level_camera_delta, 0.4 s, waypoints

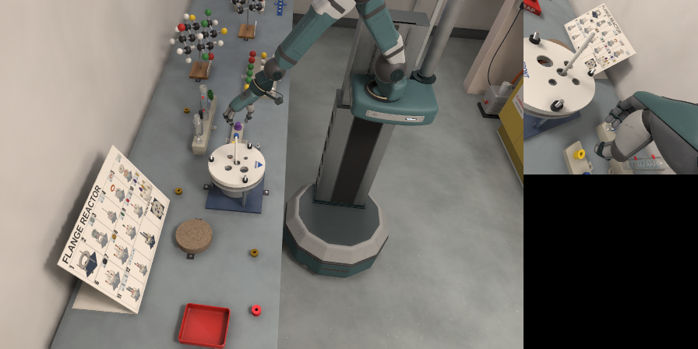R -28 975 1127, -6 99 11, -94 -2 -35, 38, tips 15 20 124, 21 73 125, 4 74 125. Base. Camera 1173, 4 74 67, 100 -5 0

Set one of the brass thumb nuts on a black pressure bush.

R500500499500500500501t500500500m500500500 B391494560
